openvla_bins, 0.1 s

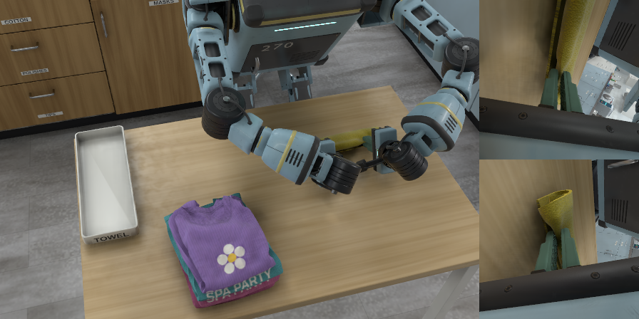R 190 -17 1378, -20 -25 95, -13 -95 -28, 9. L 347 -48 1407, -21 -25 95, -12 -95 -28, 6. Base. Camera 1828, 1 -66 -75

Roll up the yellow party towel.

128 128 128 128 128 128 10 128 128 128 128 128 128 15 128 128 128
